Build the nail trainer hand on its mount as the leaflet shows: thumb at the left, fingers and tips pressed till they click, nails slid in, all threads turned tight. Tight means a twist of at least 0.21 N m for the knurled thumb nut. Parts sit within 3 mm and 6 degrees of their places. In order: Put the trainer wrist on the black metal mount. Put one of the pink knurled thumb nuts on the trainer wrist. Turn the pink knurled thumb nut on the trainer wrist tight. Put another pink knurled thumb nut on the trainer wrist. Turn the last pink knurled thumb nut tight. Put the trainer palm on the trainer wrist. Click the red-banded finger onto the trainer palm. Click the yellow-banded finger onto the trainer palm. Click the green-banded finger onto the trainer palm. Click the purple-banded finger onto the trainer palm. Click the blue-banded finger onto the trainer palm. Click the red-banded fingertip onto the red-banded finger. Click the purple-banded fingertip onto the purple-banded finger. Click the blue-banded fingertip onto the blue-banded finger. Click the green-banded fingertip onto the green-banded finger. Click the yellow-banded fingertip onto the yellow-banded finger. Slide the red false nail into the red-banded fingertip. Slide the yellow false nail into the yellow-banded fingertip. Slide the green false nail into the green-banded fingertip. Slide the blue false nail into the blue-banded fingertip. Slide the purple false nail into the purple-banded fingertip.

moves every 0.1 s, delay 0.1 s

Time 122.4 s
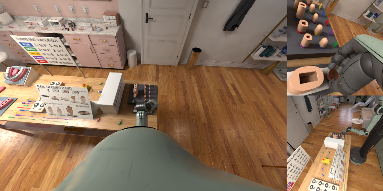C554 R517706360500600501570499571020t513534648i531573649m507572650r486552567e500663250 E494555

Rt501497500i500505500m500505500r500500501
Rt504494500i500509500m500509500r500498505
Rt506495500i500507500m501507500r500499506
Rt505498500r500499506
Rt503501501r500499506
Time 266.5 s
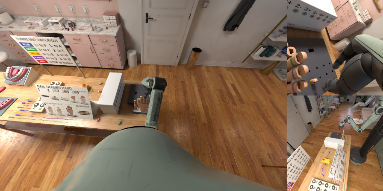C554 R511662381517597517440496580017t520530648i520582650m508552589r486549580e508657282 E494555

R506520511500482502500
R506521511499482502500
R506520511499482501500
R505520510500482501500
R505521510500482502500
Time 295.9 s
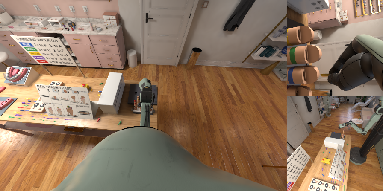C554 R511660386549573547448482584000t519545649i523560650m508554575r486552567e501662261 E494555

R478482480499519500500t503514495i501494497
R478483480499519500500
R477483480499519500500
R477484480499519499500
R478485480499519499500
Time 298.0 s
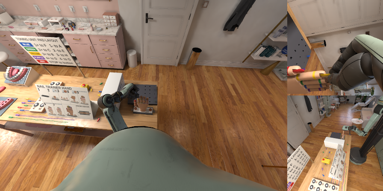C554 R489652362568572512510474596000t519545648i523560650m508554575r486552567e490661263 E494555

R501504502493500500500
R500504502492500501500
R500502501494500501500
hold
hold
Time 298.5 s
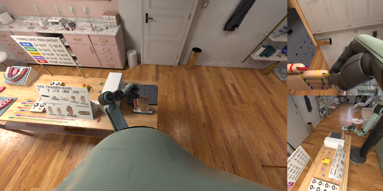C554 R490654362568574504511485598000t520545648i523560650m508554575r486552567e488660267 E494555

Rt503511497i501496499
Rt501504499i500499500
Rt500499500i499500500
hold
Rt500499500i500499500
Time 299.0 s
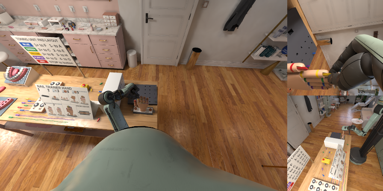C554 R490654362567574504511485598000t520545648i522562650m508554575r486552567e488660267 E494555

Rt500499500i500501500
Rt501497500i500503501
Rt501493500i499508501m500499504r500499504
Rt500493500i498510500m500499507r500498506
Rt500496500i499507499m500500507r500499506
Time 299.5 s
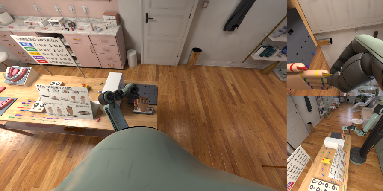C554 R490654362567574504511485598001t520540649i522566651m508553576r487551568e488660267 E494555

Rt499500500m500500504r500499507
Rt500502500m500500503r500499506
Rt500503500m500500503r500499505
R500500502t500503500
R500498503m500500503
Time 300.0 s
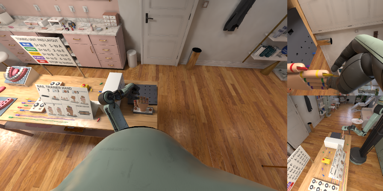C554 R490654362567574504511485598006t520538649i521572650m508553585r487549578e488660267 E494555

R501488503500499500500
R502478503500497501500t500499500i500501500m500500502
R507477505500493502500m500500502
R512483508501488503500
R516493511500484504500
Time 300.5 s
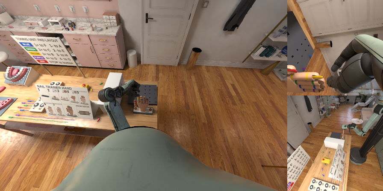C554 R491647364566575508505486599005t519539649i521573650m508553589r487549579e487660271 E494555

R519502513500483504500
R520508513500483504500
R519512511500482504500
R518515510499482504500
R518517509499482505500
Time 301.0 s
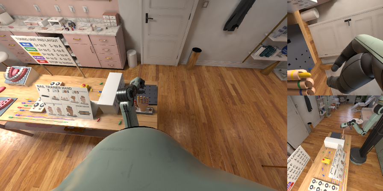C554 R500648372555579526475486596006t519538649i521574650m508553589r487549579e495661266 E494555

R518519508499482505500
R518520508499482504500
R518521507498482504500
R517521506497482504500
R516521506497482504500
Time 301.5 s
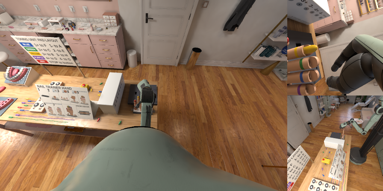C554 R509659377537584539445486582006t519538649i521574650m508553589r487549579e502662262 E494555

R516522506497483504500
R516522505497483503500
R516522505497482503500
R516523504497482503500
R515524503496483503500
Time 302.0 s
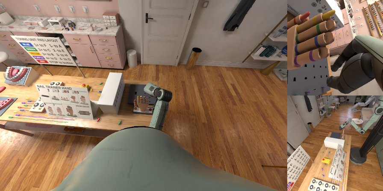C554 R517671380517588544421485559006t519538649i521574650m508553589r487549579e508661268 E494555

R515524502496483502500
R514524502496482502500
R513526502495482502500
R513526501495483501500
R511527500496486500500
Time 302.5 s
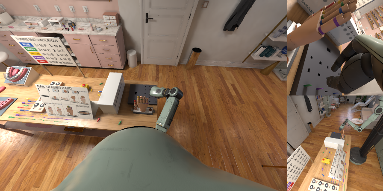C554 R524685382498592540406485530006t519538649i521574650m508553589r487549579e517656280 E494555

R508529499497489500500
R505529499498494500500
R502526499
R500515499
hold
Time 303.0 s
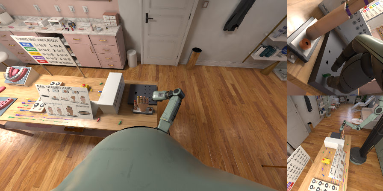C554 R528701381491593535402485514006t519538649i521574650m508553589r487549579e522653287 E494555

R500500500
hold
hold
R499499501500499500500
R499499501500498500500t500502500i500498500
Rt500505500i500495500
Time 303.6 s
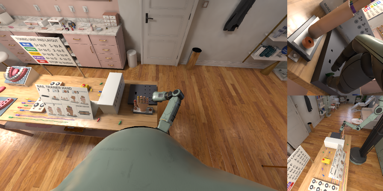C554 R528702381491593535402485514006t519538649i521574650m508553589r487549579e522653287 E494555

Rt500505500
Rt500505500i501495500
Rt500504500i501495500
Rt500504500i501495500
Rt500504500i501495500
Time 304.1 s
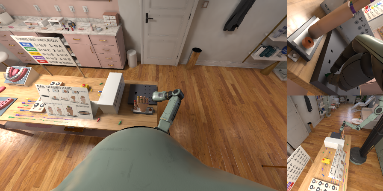C554 R527702381491593535402485513000t520545649i522567650m508553589r487549579e522652287 E494555

Rt500501500i500498500
Rt500504498i500494498m500500499
Rt501509497i501490496m500500496r500500496
Rt502515495i502490496
R500498500i502492496m500500496
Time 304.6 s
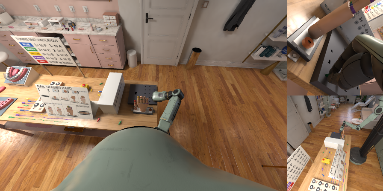C554 R527702381490593535402485513000t519545649i522561650m508553588r487549578e522652287 E494555

R500487500500501499500t502514495i502492496m500500496r500500497
R499475499500503500500i501492496m500500496r500500497
R496470498500507500500i501492496m500500496r500500497
R494472496500512500500i501493496m500500496r500501497
R491473496500516500500
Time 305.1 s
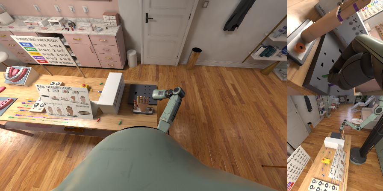C554 R527693381493593535403486519000t519545649i523560650m508553581r487549573e521653285 E494555

R489474496500518500500t502515495m500500497r500501497
R488474496501518500500t502512496i502489496m500501497r500501497
R488475495501518501500
R487476495500518501500
R486476495500518500500t502510497r500501499
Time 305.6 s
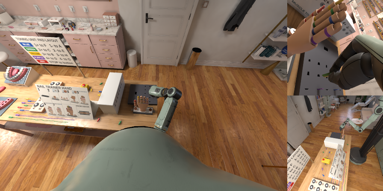C554 R522678379505593536414486549000t519548648i523564650m508554576r487551568e514658275 E494555

R486476495500518500500
R486477495500518500500
R485477496500519500500
R485477495500519500500
R485478494501518500500
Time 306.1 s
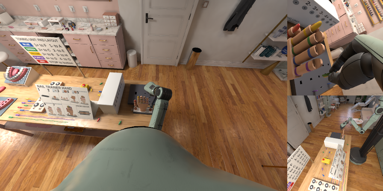C554 R515665376517593531437486577000t519548648i523564650m508554576r486551567e507661268 E494555

R485478494501518500500
R485478494500518500500
R485479494500518500500
R485480494500518500500
R485480493499518499500
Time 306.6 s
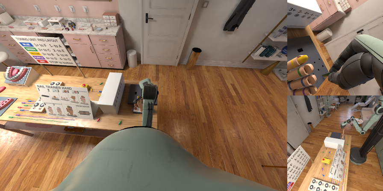C554 R507653372527593524468485593000t519548648i523564650m508554576r486551567e502661269 E494555

R485481491499518499500
R484483489500518500500
R485486487500518500500
R487490486499517500500t503511496
R490500485499514500500
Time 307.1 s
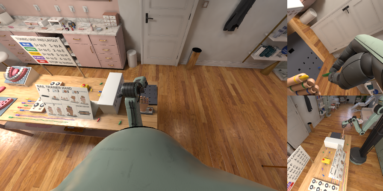C554 R499643366533593514502484599000t519548648i523564650m508554576r486551567e495659275 E494555

R493510487499510499500
R497518492499505499500
R500521497499502500500
R501514499
R500505500
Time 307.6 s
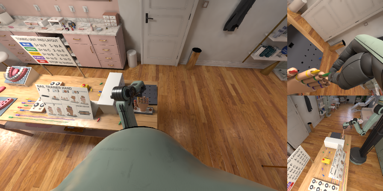C554 R496648360535593507519485597000t520548648i523564650m508554576r486551567e493660270 E494555

hold
hold
R500500500505499498500
R500500499510498496500
R500502498510499497500
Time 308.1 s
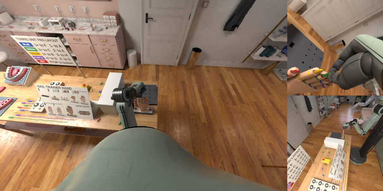C554 R496650360536593510518483597000t520548648i523564650m508554576r486551567e494661266 E494555

R500503499507500499500
R500504501502500500500
R500504502496499500500
R500504503492500500500
R500503503492500500500
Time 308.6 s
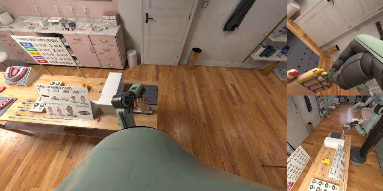C554 R496651360538591517516475595000t520548648i523564650m508554576r486551567e495662260 E494555

R500502501495500500500
hold
Rt504510497i501488495
hold
Rt503508498i501491497
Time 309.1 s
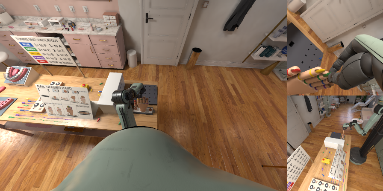C554 R496652361539592510516482597000t520548648i523564650m508554576r486551567e494661265 E494555

Rt501503499i501497499
Rt500500499i501500500
Ri501501500
Rt500499500i500501500
Ri500501500
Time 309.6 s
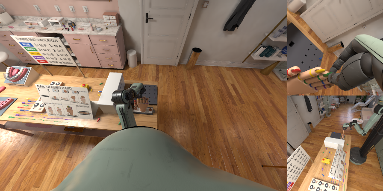C554 R496652361539592510516482597000t520547648i523565650m508554576r486551567e494661265 E494555

Rt500497500i499503500
Rt500494500i499506500m500499504r500499503
Rm500496505r500499506
Rt500497501i499504500m500500506r500499506
Rm500500504r500499507
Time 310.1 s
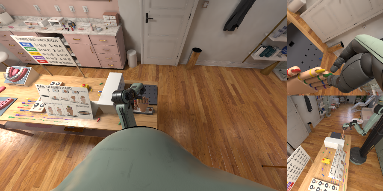C554 R496652361539592510516482597001t520541648i522571650m508552579r487550570e494661265 E494555

R501500503m500500503r500499506
R501498506m500500503r500499505
R501490506m500500503
R501483505500499500500t500499500i500501500m500500503r500499501
R504487509500496500500t500498500m500500503
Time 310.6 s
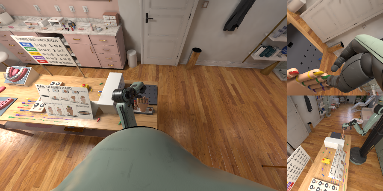C554 R496650363539592510516482597003t520540649i521573650m508552585r487549579e493661268 E494555

R509496515500492501500m500500503
R513505520500487501500t500499500
R515511523500484500500i499500500
R515514524500482500500m500501501
R515516523500481501500
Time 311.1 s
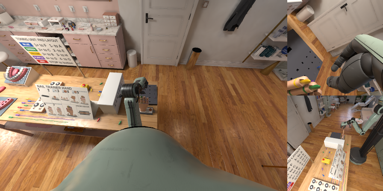C554 R501649372536592516498483599005t519538649i521574650m508552589r487548579e496660272 E494555

R515516523500481501500
R515517523501481501500
R516517523501481501500
R516517522500482500500
R515518522500482500500
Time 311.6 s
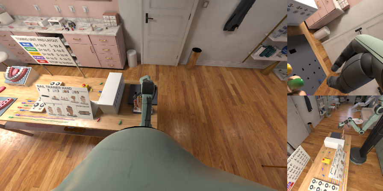C554 R509658385527593527464484592005t519539649i521574650m508553590r487548579e503659275 E494555

R515518522500481501500
R515518522501481501500
R515518522501481500500
R515519521500482500500
R515519521499482501500
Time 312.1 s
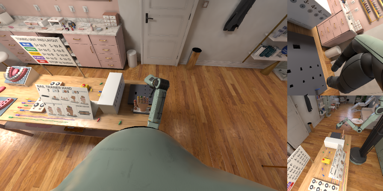C554 R517668398516593534434484573005t519539649i521574650m508553590r487548579e511656284 E494555

R514520521499481500500
R514520520500482500500
R512520518500483500500
R511519515500484500500
R509517513500486500500
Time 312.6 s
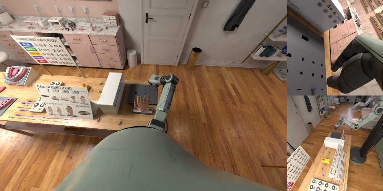C554 R524679409503593536412485546005t519538649i521574650m508553590r487548579e521646300 E494555

R508516511500488500500
R507516510500488500500
R506516509500489500500
R504516507500492499500
R503516505500494499500
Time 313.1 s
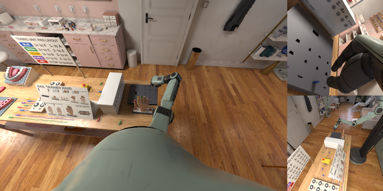C554 R528689416494593536404485523005t519538649i521574650m508553590r487548579e529633314 E494555

R503516504499494500500
R502517502499496500500
R501518500
R500519500
R500511500
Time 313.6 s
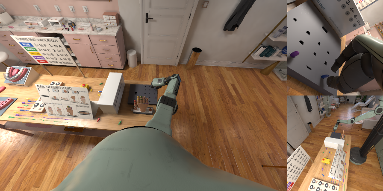C554 R529699417491593534402485515005t519538649i521574650m508553590r487548579e533621323 E494555

hold
R500501500
R500500500
hold
R500500500501500500500
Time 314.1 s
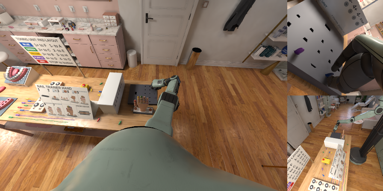C554 R529702417491593535402485515005t519538649i521574650m508553590r487548579e534618325 E494555

R500500499
hold
hold
Rt500502500i500498500
Rt500505500i501494500
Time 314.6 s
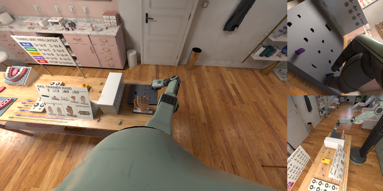C554 R529702417491593535402485515005t519538649i521574650m508553590r487548579e533620324 E494555

Rt500505500i501494500
Rt500505500i501494500
Rt500505500i501494500
Rt500505500i501495500
Rt500505500i500496499
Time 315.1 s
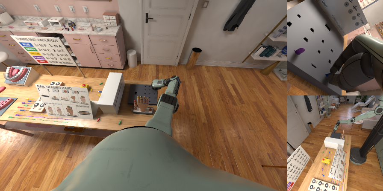C554 R529702417491593535402485515000t520545649i522566651m508553590r487548579e533620324 E494555

Rt500504498i500494498m500500499
R500500500t501508497i502490497m500500496r500501497
Rt502512495i503485495r500500496
Ri502486495m500500496
R500499500t501513496m500500496r500500497
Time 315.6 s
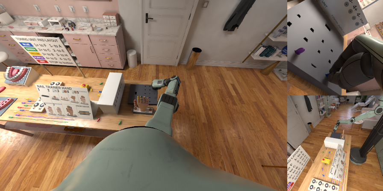C554 R529702417491593535402485515000t520547649i523563651m508553586r487549577e533620324 E494555

R500492500m500500496r500500497
R500483499500501500500m500500496r500500497
R500479498500502500500m500500496r500501497
R498481496500505500500m500500496r500501497
R497484495500507500500
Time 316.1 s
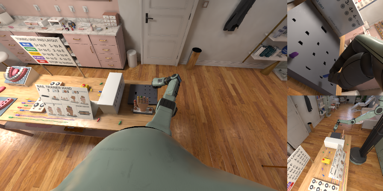C554 R529696417492593536402485516000t519547649i522563650m508553580r487549572e531626319 E494555

R497486494500508500500m500501497r500501497
R496485492500509500500
R494484490500511500500
R493483488500513500500t502513495r500502499
R493483486500514500500
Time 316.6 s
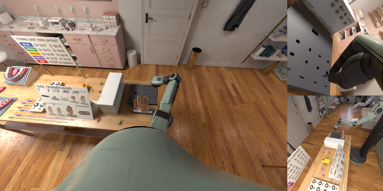C554 R527687413499593536406486533000t519547649i522563650m508554576r487550568e525639307 E494555

R491482484500515501500
R490481483500516501500
R489481481500517500500
R487481479500518500500
R486480478500519500500
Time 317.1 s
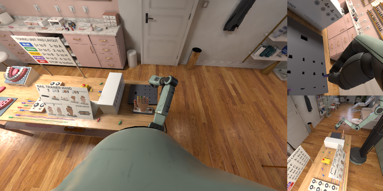C554 R523676404509593535420485559000t519547648i522563650m508554576r487552567e517651292 E494555

R487481478500519500500
R487482478500519500500
R486482478499518500500
R486481478499518500500
R486482478500519500500
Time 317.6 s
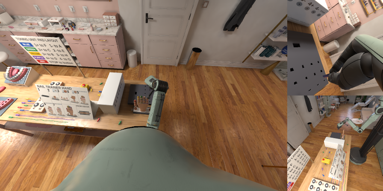C554 R516665391521593530446485583000t519547648i522563650m508554576r487552567e508658279 E494555

R486483478500519500500
R486482477499518499500
R487482477499519499500
R487483478499519500500
R487483478499518500500
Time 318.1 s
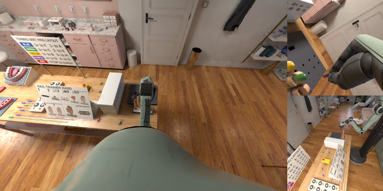C554 R509655378530593521480485597000t519547648i522563650m508554576r487552567e501660272 E494555

R487483477499518500500
R488484476499518500500
R489487477498517500500
R491494480498512499500
R494502485498507499500
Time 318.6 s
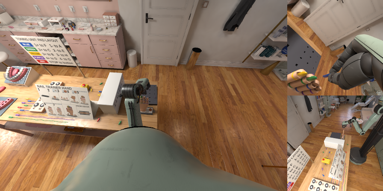C554 R503646364534593510514484598000t519547648i522563650m508554576r487552567e495660272 E494555

R497512491499504500500
R499517497
R500512499
hold
hold
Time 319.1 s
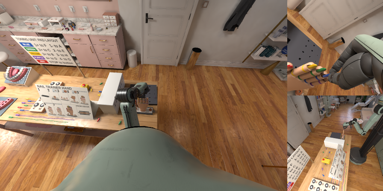C554 R502651360535593507521485597000t519547648i522563650m508554576r487552567e495661267 E494555

R500500501
R501501501503497500500
R501501500507495501500
R501502499508496501500
R501503499507498500500
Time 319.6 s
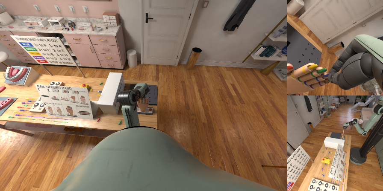C554 R502651360534593514517479596000t519547648i522563650m508554576r487552567e496662263 E494555

R500504501502500500500
R499505502496500500500
R500504503493500500500t503513496
R501503502492500500500
R500501501
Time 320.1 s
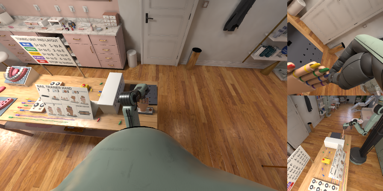C554 R502653360534593511516482597000t519547648i522563650m508554576r487552567e497662261 E494555

R500500500498500500500
hold
hold
hold
Rt502510497i501490497
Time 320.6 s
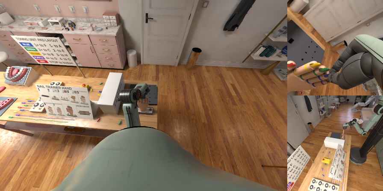C554 R502654361534594508516486598000t520547648i522563650m508554576r487552567e496662264 E494555

Rt501503499i501497499
Rt500499500i500500499
Ri500501500
Rt500499500
Ri500501500
